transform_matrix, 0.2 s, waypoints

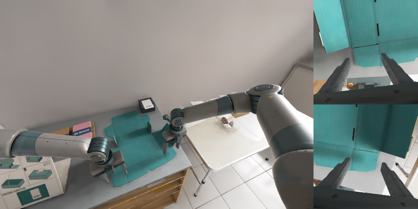R 518 -208 45, -2 6 -100, 23 -97 -6, 80. L 443 111 45, 1 -6 -100, 23 -97 6, 80. Base. Camera 140 -22 718, 76 -19 -63, -25 -97 0
right matrix: 0.974 0.227 -0.015 0.518 0.227 -0.972 0.061 -0.208 -0.001 -0.063 -0.998 0.045; gripper: 0.080
left matrix: 0.973 0.230 0.011 0.443 0.231 -0.971 -0.056 0.111 -0.002 0.057 -0.998 0.045; gripper: 0.080
base: 0.000 0.000 0.000

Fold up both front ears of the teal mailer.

right matrix: 0.974 0.227 -0.015 0.518 0.227 -0.972 0.061 -0.206 0.000 -0.063 -0.998 0.028
left matrix: 0.973 0.230 0.011 0.444 0.231 -0.971 -0.055 0.110 -0.002 0.056 -0.998 0.027
